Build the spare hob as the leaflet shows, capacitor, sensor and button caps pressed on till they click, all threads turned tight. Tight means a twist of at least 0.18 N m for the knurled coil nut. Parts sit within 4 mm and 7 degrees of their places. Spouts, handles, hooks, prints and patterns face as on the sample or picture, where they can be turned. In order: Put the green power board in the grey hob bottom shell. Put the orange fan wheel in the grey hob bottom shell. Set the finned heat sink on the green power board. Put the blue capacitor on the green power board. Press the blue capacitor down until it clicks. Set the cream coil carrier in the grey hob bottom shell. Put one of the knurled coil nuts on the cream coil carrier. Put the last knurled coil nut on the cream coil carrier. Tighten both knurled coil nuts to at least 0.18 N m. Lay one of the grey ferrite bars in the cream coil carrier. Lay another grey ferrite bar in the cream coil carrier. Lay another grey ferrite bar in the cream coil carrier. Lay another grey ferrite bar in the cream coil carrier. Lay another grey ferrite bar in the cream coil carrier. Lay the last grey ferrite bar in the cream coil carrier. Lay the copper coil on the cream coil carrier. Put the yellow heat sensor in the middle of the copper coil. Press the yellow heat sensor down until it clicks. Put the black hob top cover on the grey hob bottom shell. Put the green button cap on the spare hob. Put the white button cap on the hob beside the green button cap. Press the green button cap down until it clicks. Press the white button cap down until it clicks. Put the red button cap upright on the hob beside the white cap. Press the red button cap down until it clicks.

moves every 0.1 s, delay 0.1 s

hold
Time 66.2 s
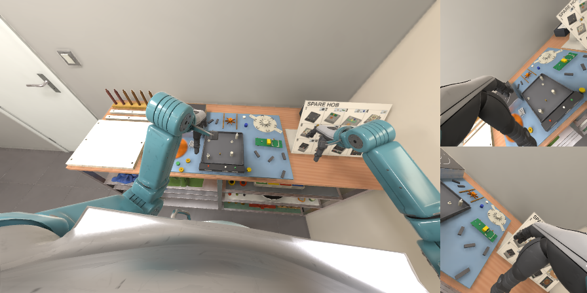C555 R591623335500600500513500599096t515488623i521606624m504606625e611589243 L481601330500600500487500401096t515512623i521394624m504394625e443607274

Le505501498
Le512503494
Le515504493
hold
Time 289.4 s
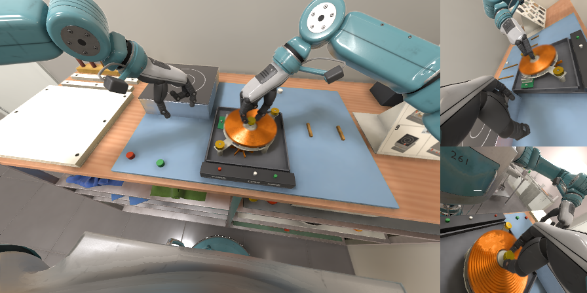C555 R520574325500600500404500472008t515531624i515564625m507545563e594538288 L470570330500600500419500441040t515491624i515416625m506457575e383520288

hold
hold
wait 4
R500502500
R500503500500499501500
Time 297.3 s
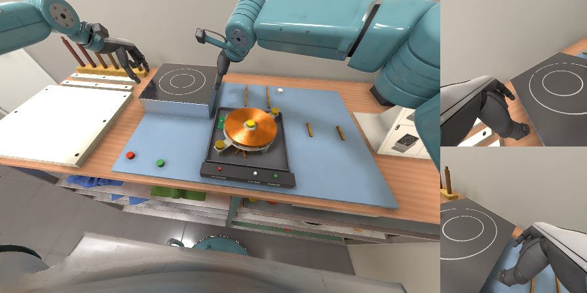C555 R497572370471596504514500599040t516509624i515584625m507544574e563522295 L428572379530595496486500401040t515491624i515416625m506457575e384527290

R495513502501500501500 L500513500
R496519501 L500519500
R498521500500500500500 L500521500
R499519500 L500519500
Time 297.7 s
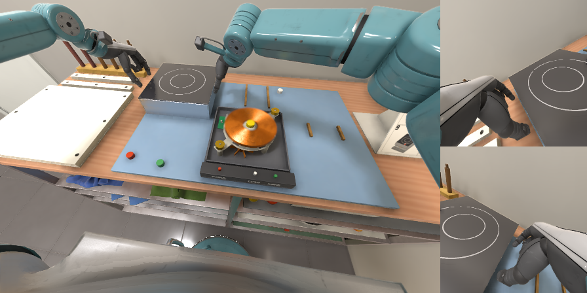C555 R496577370470595505514500599040t516509624i515584625m507544574e563525296 L428577379530595496486500401040t515491624i515416625m506457575e384529290

R499514500 L500514500
R497507500 L504508499e501499501
R493503501 L508502499
R491501501 L509499499
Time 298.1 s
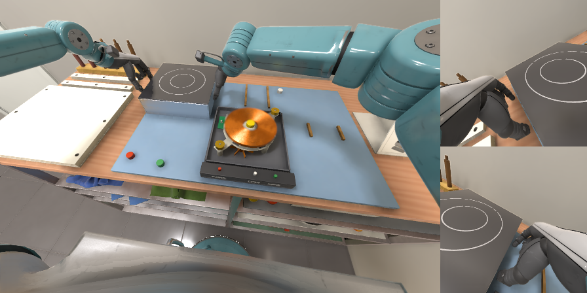C555 R495583370471596504514500599040t516509624i515584625m507544574e562528297 L429583379530595496486500401040t515491624i515416625m506457575e384531291

R491500501 L509500499
R489500501t501501500 L510500499
R487500501t503501501 L512500498
Rt505502501i503502501 Lt504500501i502500501
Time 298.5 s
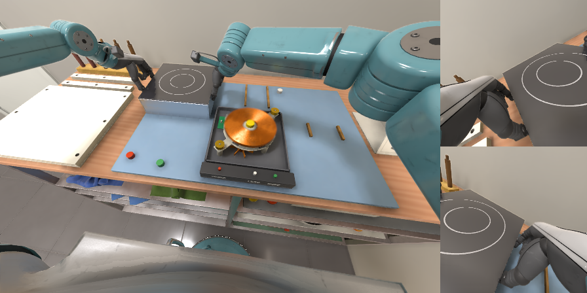C555 R493583371471596504515500599040t511508624i513583625m507544574e558529297 L431583379529596496487500401040t512491624i513416625m506457575e384530291

Rt507503501 L510501499t506500501
Ri504503501 Lt508501501i504501501
Rt509504501 Lt509501501
Rt510504500i505504500 L510501500t510501501i505501501
R488499499t511504500i506504500 L510499500
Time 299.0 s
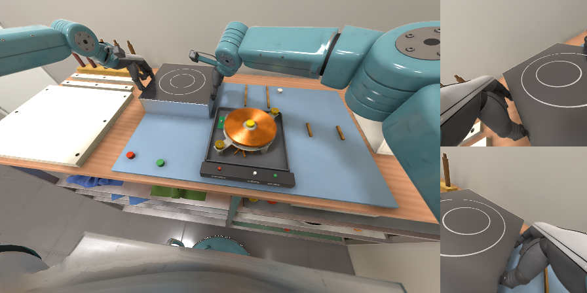C555 R493583372472596505516500599040t510508624i513582625m507544574e557529297 L432583379529596497488500401039t510490624i513415625m506457575e384530291

R488496500t512505500e497504500 L510496499500502499500t512501501i506501501
R488489499t513504501e497505501 L510489499t507501500i504501500m500500499
R489479498i506502501e499503500 L511480499t505501500i503502500
R489466497t514501501i506500501e497495499 L512466498t504501500m500500498
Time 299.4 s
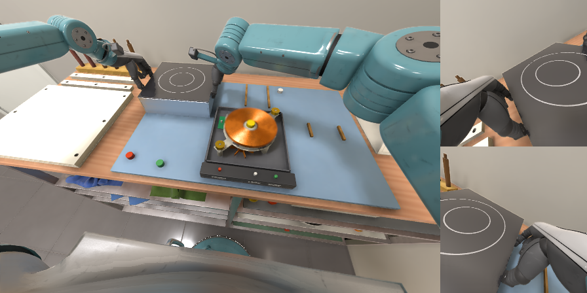C555 R492581371472596504516500599039t510511624i514586625m507544574e558530297 L431581379528596496488499401039t511490625i512415625m506456574e384529290

R491458496t515501500 L513458496
R495455492t516500500i506499501 L517456493
R501458486t507500500i502499500 L524458487e503483497
R510467478t504500500i500499500m500500499 L533466479e501482495
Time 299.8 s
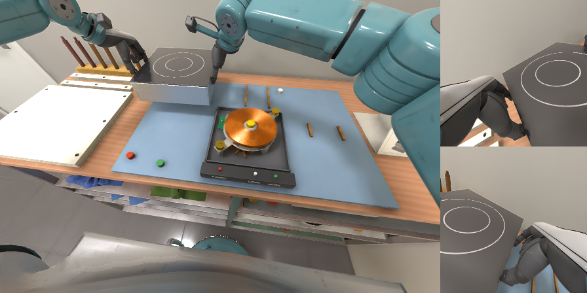C555 R494566370473596504516500599039t512511624i515586626m507544574e559525296 L433566378528596496489499401039t510489624i512414625m506456573e385524290

R516477471 L539476471
R521488468t505500500i502498500 L542488467
R523493467 L543493466
R523496465e541496486 L543496465
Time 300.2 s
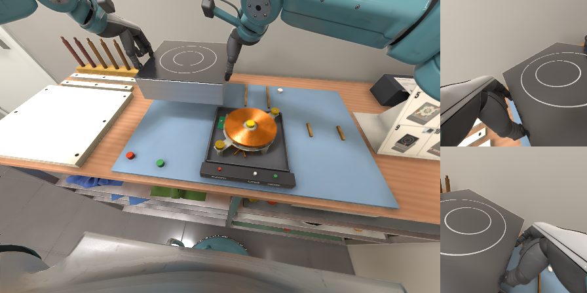C555 R505559359472596505516500599039t508511624i512587625m507544573e574520293 L445559367528596496489500401039t510489624i512414625m506456573e383519287

R523496465e539494483 L543496465
R523497465 L543496465
R523496466 L543496465
R524497466 L543497465e510488505
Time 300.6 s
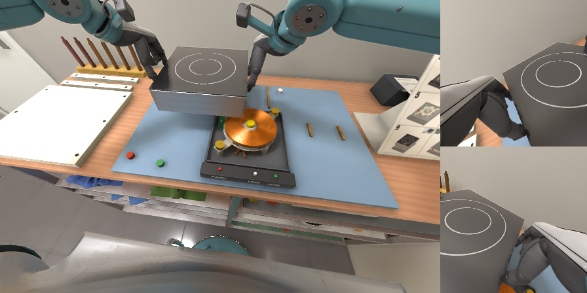C555 R519559345472596505517500599039t508512623i512587625m507544573e592518286 L458558353528596497489499401039t509489624i512414625m506456573e383516286

R524497466 L543497465e512486506
R523497466 L543497465e515486508
R523496466 L542497465e518486510
R523497466 L542497465e520486511
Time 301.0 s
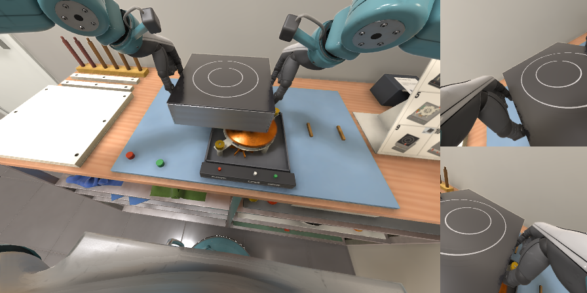C555 R533558332472596505517500599038t508512623i512587625m507544573e607519275 L472558340528596497489499401039t509489624i512414625m506456573e387511288

R523498466 L542497465e524485512
R522501468 L541501465e526487513
R519506471 L538506469e526488513
R509517481 L528517479
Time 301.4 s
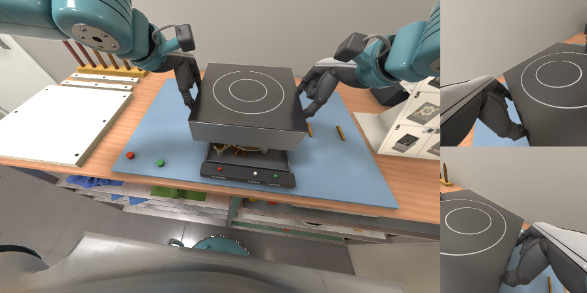C555 R546559319472596505517500598038t508512623i512588625m507544573e619522261 L485559327527596497489500401039t509489624i512414625m506456573e396505292

R498527491 L517526489
R492527498 L510527495
R490520499 L509520497
R491510498 L509509497
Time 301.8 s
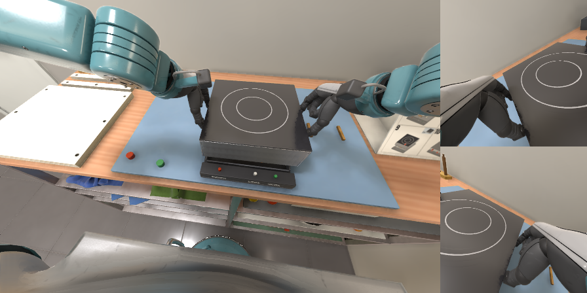C555 R549570316472596504517500599038t508512623i512588625m507544573e624528255 L489570324528596496489499401039t509489624i512414625m506456573e401508296

hold
R490498499
L509497497
L509497497
R487497497502497501500 L506499496502504497500
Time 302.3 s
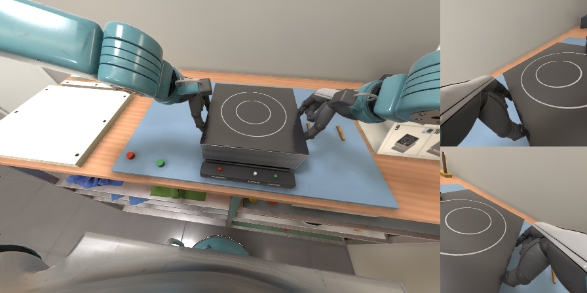C555 R549572316472596504517501598038t508512623i512588625m507544573e624529255 L489572324528596496489499401039t509489624i512414625m506456573e401509298

R484497496503497499500 L503501495503505495500
R485499496 L504502495
R488501497 L507502496
R491502497 L509501495
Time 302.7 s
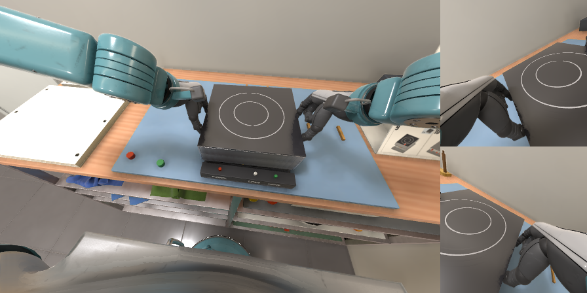C555 R548572315475597506518498598038t508512623i512588625m507544573e623529257 L488574323530595498489501401039t509489624i512414625m506456573e399511297

R490501496 L509499494
R490501496 L508500495e504497501
R491502498 L509501496e505498502
R493502500 L512500498
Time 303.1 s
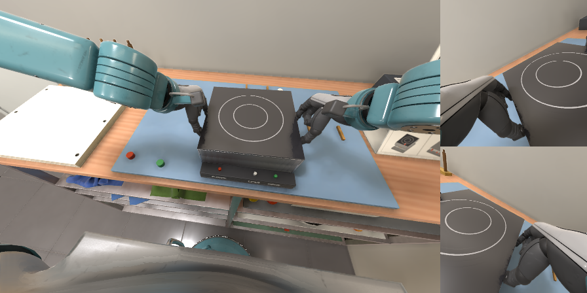C555 R548574314475597506518498598038t508512623i512588625m507544573e623529257 L487575322530595498488501401039t509489624i512414625m506456573e399512297

R495500501 L514499499
R495503501501496503500 L513501499500504499500
R493508500500496503500 L511504498500504500500
R491512500499496504500 L510507497499504500500
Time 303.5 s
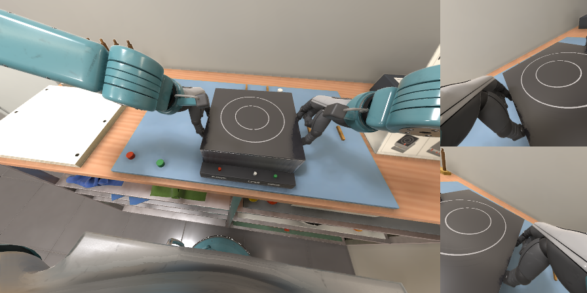C555 R549576314474596506518499598038t508512623i512588625m507544573e624531256 L489577323529596497488501401039t509489624i512414625m506456573e401512299

R490511500e500503502 L509507497
R490506499 L509503497500504499500
R490500499501496502500
hold
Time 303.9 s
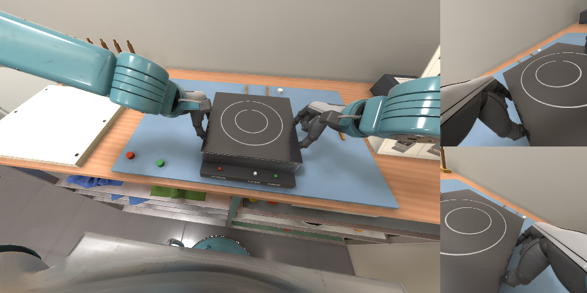C555 R549580314472596505518500598038t508512623i512588625m507544573e624532255 L489579323527596496489499401039t509489624i512414625m506456573e402513300

hold
R498500498t507498501 L501499498
R506500497t507496501i503498501 L493499499t506503500i503500500
R511499497t506494501i503501501m500500501 L488499501t505505500i503498500m500500501
R513499497t503494500 L487499501t502505500i501496500m500500502
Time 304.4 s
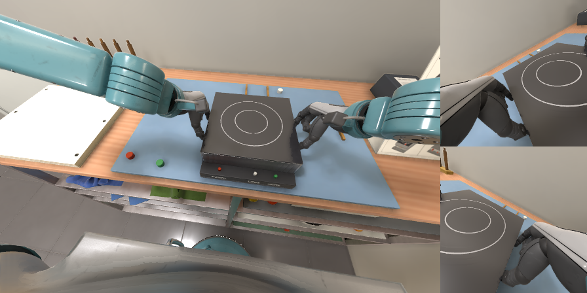C555 R550580314471596504516500599039t512511624i514586625m507544573e626532253 L487579323528596496486499401039t513490624i514415625m506456573e399514299

R511497498t501496500i500502500 L490497501
R508495499 L492495501m500500501
R505489499i500501500 L494489501e493493492
R504486501t500503500i500498500 L496486501t500497500i500504500e495489492
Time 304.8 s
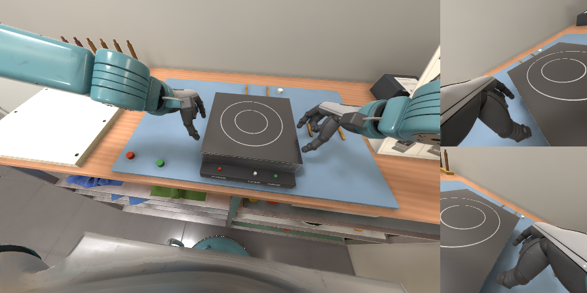C555 R554578313470595504515500599045t515505624i515588625m507544574e628533247 L483578323529596495485500401046t515495624i515411625m506457574e394515295

R503489508500500499500t500509500i500492500 L497490499500503501500t500491500i500510500e495495494
R502496517500499497500t500512500i500489500 L496497497500506501500t500489500i500513500e493500494
R501500532499497495500t500511500i500489500 L493501495500511502500t500489500i500512500
R502501545499496493500t500510500i500488500 L490502492501515504500t500490500i500511500
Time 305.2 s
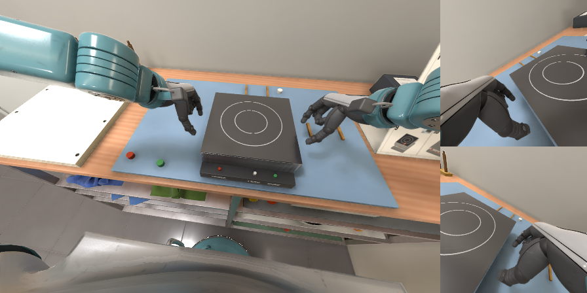C555 R556575316472596504514500599035t515512624i515582626m507544574e627531249 L481575323528596494481500402035t515488625i515420625m506457574e392513293

R502501552499496492500t500509500i500495500 L489502491502517505500t500491500i500505500
R502500554500496492500t500501500i500494500e477491536 L489501490502518504500t500497500
R502500555500496492500t500502500 L489501490501519504500t501498499i501505499m500500499
R503500555501496491500 L488501490502519504500t501499500i500502500m500499500
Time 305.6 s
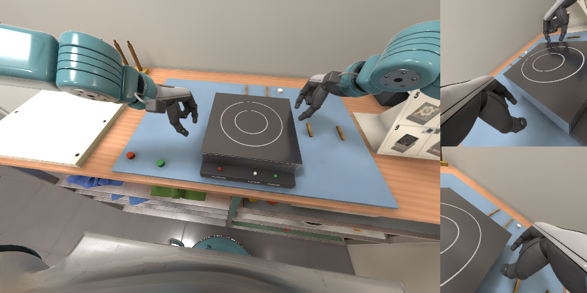C555 R557575337482598501508501600021t515522624i515572626m507544574e619529263 L477576319520598491458500409020t515478625i515429625m506457574e385515288

R503503555501496491500t501507499i501493499m500500499 L489501490503519504500t500497500i500502500m500500499
R502505555501496491500t501500500i500499500m500500501 L489501490503519504500t500491499i500506499m500500498
R502509554501496491500t500501500i500501500e463503533 L489500490503519504500t500499500i499500500m500500501
R502513552501496491500e460505531 L488500489503518503500t500494499i500506499m500500499
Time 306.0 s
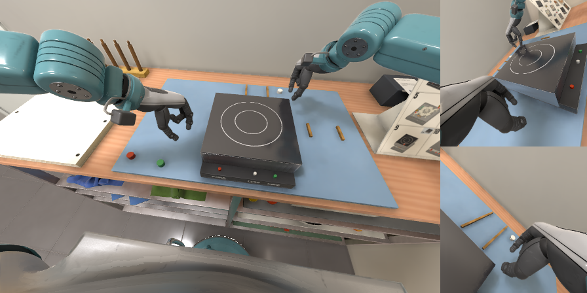C555 R559576360495600500502501600015t515525624i516566625m507544573e606529278 L472576315511599490435500424016t515475624i516432625m506456573e380517283

R503517550501496491500e457510529 L489501489503518503500t500503501i500497501m500500502
R502519546501496492500e454515526 L489502490504519503500m500500501
R502517534502497494500e463514519 L490504490504519503500
R501512522502498496500e474510511 L490505491504519503500
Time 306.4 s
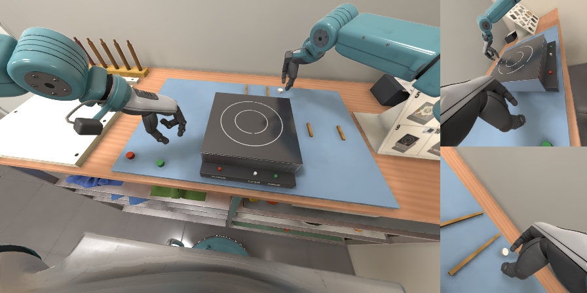C555 R560582381507600499496501600017t515524624i515569625m507544575e588532291 L466576310505600493417500444014t515474624i516432625m506457574e375521277

R501507511 L490505490504519502500
L490506491504519502500
L490508491504519502500
L491508491504519501500
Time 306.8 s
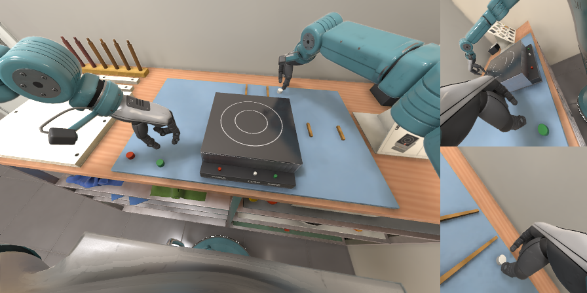C555 R561586387510599501494500600017t515524624i515569625m507544575e581535294 L462578306500600499405500469016t515475625i516431626m506457574e372525274

R501499500500500499500 L491509492505518501500
L491510492505518501500
R500500500 L491510492504518500500
L492510493504517500500
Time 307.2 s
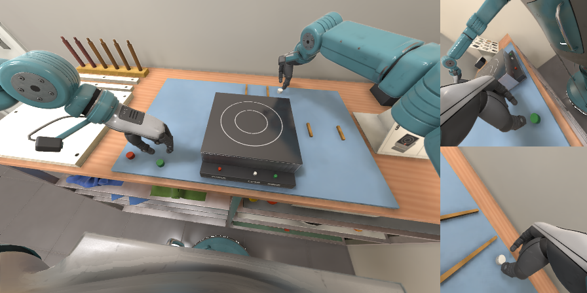C555 R561586387511599501494500600017t515524624i515569625m507544575e581535294 L458582303500600506400500496016t515475625i516431626m506457574e370529271

L494508495504513500500e498502497
L496506497502509500500
L498503498501505500500
hold
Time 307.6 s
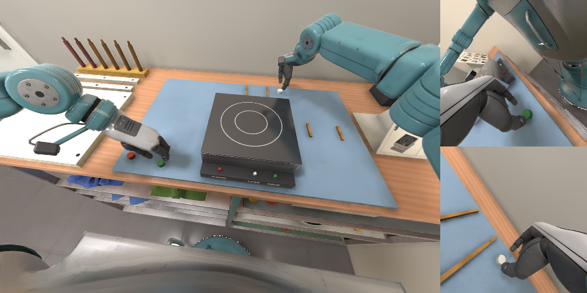C555 R561587387511599501494500600017t515524624i515569625m507544575e580535294 L455586301502599511401500516016t515475625i516431626m506457574e369531269

hold
hold
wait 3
R499499501
hold
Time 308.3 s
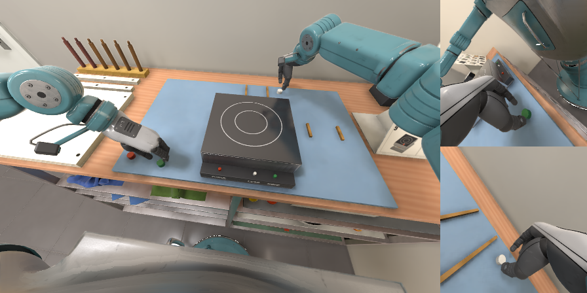C555 R561587387511599501494500600017t515524624i515569625m507544575e580535294 L455587301502599511401500517016t515475625i516431626m506457574e369531269

hold
hold
L500507501
L499515502
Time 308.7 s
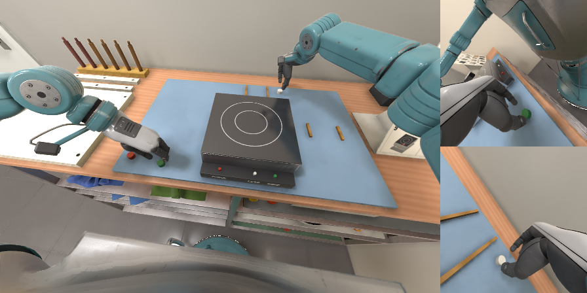C555 R561586387511599501494500600017t515524624i515569625m507544575e580535294 L455587301502599511401500517016t515475625i516431626m506457574e369531269

L498517501
L499514500t500495500i499503500
L500508500t500493500i500505500
L500503500i500505500
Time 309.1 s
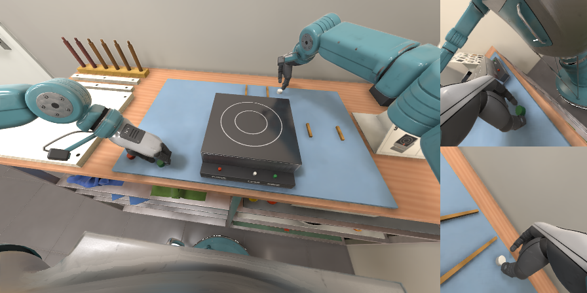C555 R561586387511599501494500600017t515524624i515569625m507544575e580535294 L455593301502599511401500517016t515475625i516432626m506457574e369533270

L500501500t500494500i500506500
Lt500494500i500506500
Lt500496499i500504499
Lt501490497i502509497m500500497
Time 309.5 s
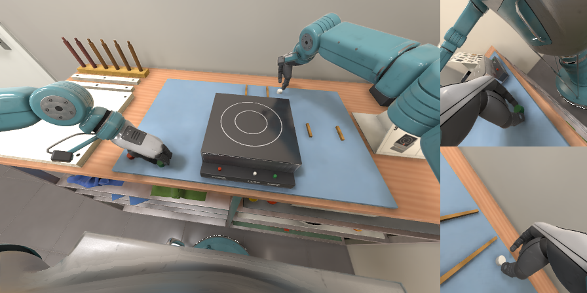C555 R561586387511599501494500600017t515524624i515569625m507544575e580535294 L455594301502599511401500517007t515469625i515436626m506457574e369533270

Lt501485494i502515494
Lt501484494i502515494m500500497
Lt501483494i502517494m500500497
L500497500i503516495m500500497
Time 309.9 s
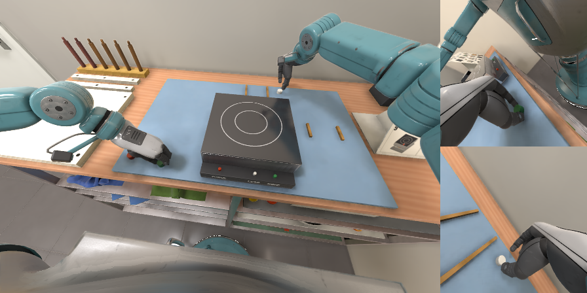C555 R561586387511599501494500600017t515524624i515569625m507544575e580535294 L455594301502599511401500517006t515468624i515438625m506456572e369533270

L500493500m500500497
L502488500m500500497
L506482499
L513473498m500500497
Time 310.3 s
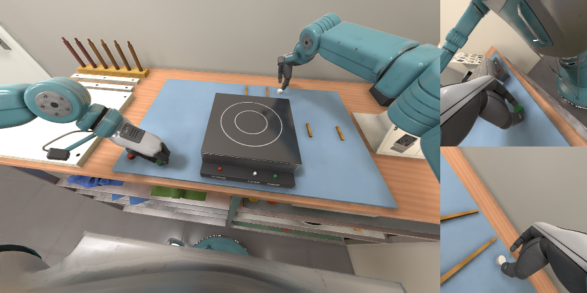C555 R561586387511599501494500600017t515524624i515569625m507544575e580535294 L455591301502599511401500517005t515468624i516438625m506456568e369532270

L520464497500501500500e510478513
L529462495m500500497e516470520
L536466494500501500500e523467525
L543474493
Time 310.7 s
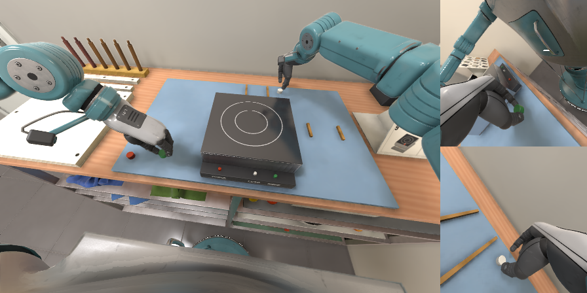C555 R561586387511599501494500600017t515524624i515569625m507544575e580535294 L463576300502599511402500518005t515467624i516438625m507456565e373523275

L547482492499501499500t503483495m500499498
L550491491
L551497491500501499500e548472529
L551500491e552471524
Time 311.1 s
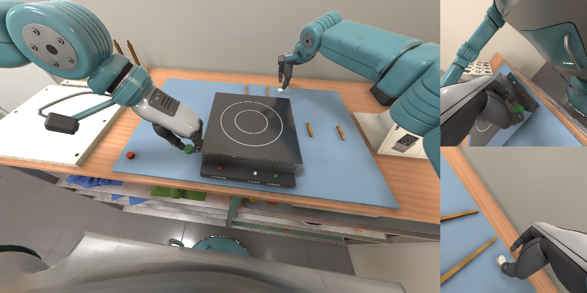C555 R561586387511599501494500600017t515524624i515569625m507544575e580535294 L483568296502599510402500519006t515467624i516437625m507455563e389510289

L551500491500501499500e554475520
L551500492500501499500e556481517
L552501492500501499500e556483513
L551506492e557487509
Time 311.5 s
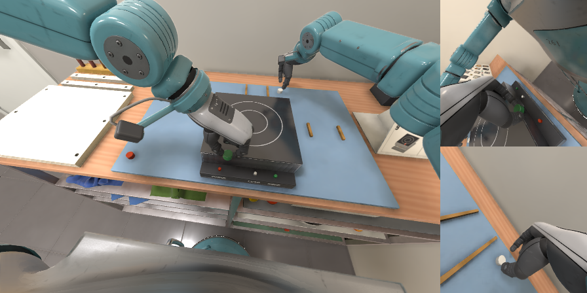C555 R561586387511599501494500600017t515524624i515569625m507544575e580535294 L504568292502599510402499521006t516467624i516437626m507455562e412499297

L549512492501501499500e556492506
L543521493e554498504
L535527495500501499500e546502503
L524525497500501499500e534503501
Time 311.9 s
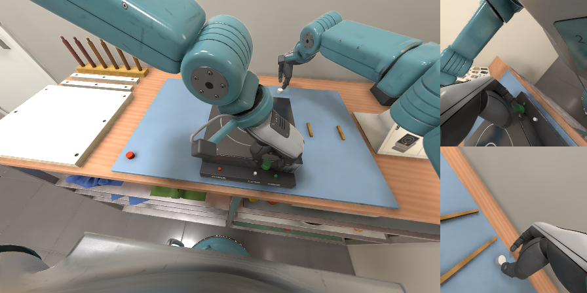C555 R561586387511599501494500600017t515524624i515569625m507544575e580535294 L525573288502599510402499522006t516467624i516437626m507455562e436495300

L513518499
L505509500
L501503501
hold
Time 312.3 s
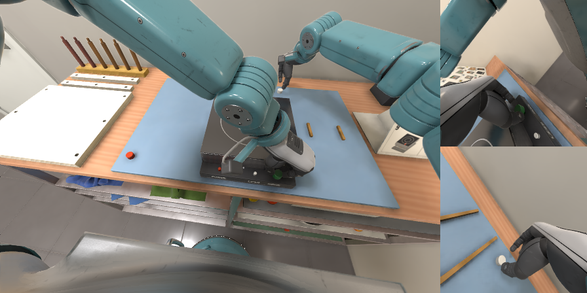C555 R561586387511599501494500600017t515524624i515569625m507544575e580535294 L532581287502599510403500523006t516467624i516437626m507455562e447496301

hold
R501504499 L500500501
R501508499 L500501502
R501512499 L500502502
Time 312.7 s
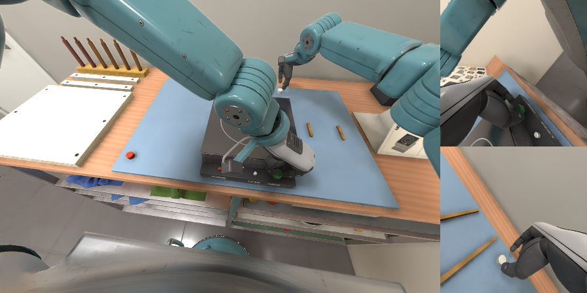C555 R561587387511599501494500600017t515524624i515569625m507544575e581535294 L532581287503599510403500523006t516467624i516437626m507455562e447497301

R500513499 L500503501
R500512499 L500503500
R500509500t500502500i500497500 L500503500
R500505500t500504500i500495500 L500504500
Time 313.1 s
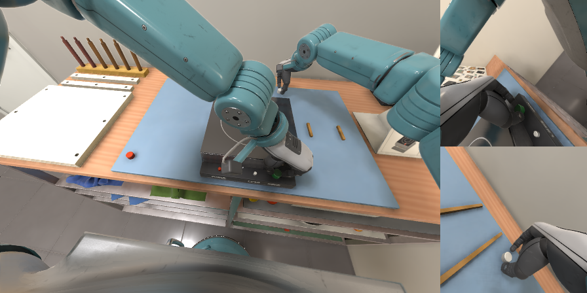C555 R561592386511599501494500600017t515524624i515569625m507544575e581538294 L532582288503599510403500523006t516467624i516437626m507455562e447497301

R499503500t500504500i500495500 L500506500e503504502
R500501500t500504500i500495500 Le502504502
Rt500504500i500495500 L500502500
Ri500494500
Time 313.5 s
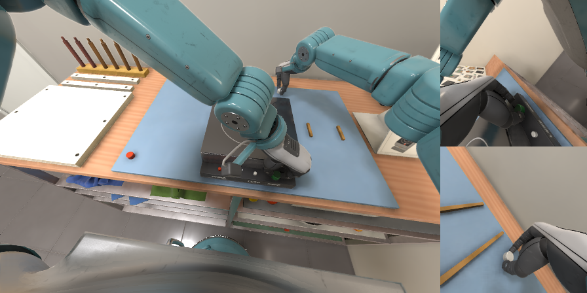C555 R561593387511599501494500600010t515529624i515564626m507544575e581538294 L532584288503599510403500523006t516467624i516437625m507455562e448498302

Rt500499500i500498500
Rt500505499i501493498m500500499
Rt501512497i502488496m500500497
Rt501517495i502485494
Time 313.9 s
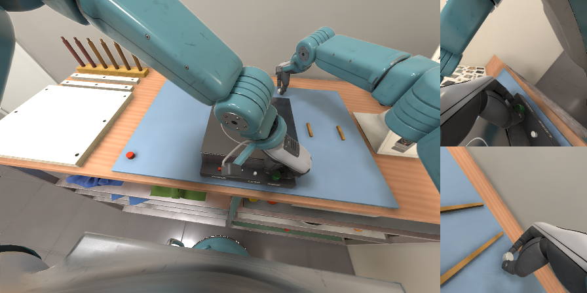C555 R561593387511599501494500600009t515529624i515561626m507544574e581538294 L532584288503599510403500523006t516467624i516437625m507455562e448498301

Rm500500497
Rt501515496i502488496m500500497 Lt501492498i501509498
Rt501509498i501492498m500500497 L500499501t500501500i500501500
Rt501508498i501494499m500500497 L500497501i500499500
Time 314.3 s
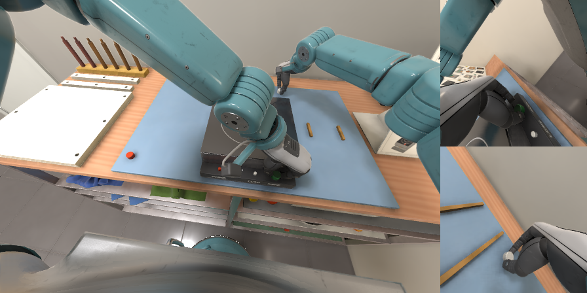C555 R561593387511599501494500600007t515530624i516560625m507544570e581538294 L532584288503599510403500523007t516468625i516437626m507455562e448498301

Rm500500497 L500495500t500501500i500499500
Ri501493498m500500497 L500493500t500502500i500498500
Rm500500497 L500491500t500503500i500497500
L505492499t500509499i500492499m500501504
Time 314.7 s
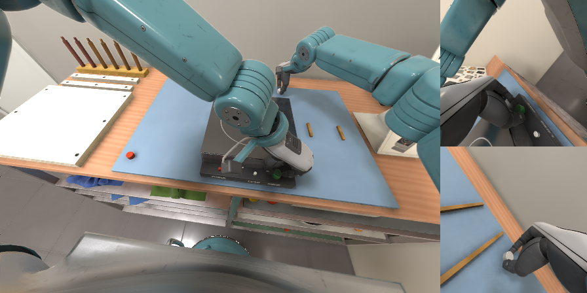C555 R561593387511599501494500600007t515530624i515561626m507544567e581538294 L532581288503599510403500523010t516470625i516435626m507455562e446498302

Rm500500497 L513495497t499513500i499487500m500501506
L520498495t499514500i499487500
L522501495m500500506
L517503496m500500506
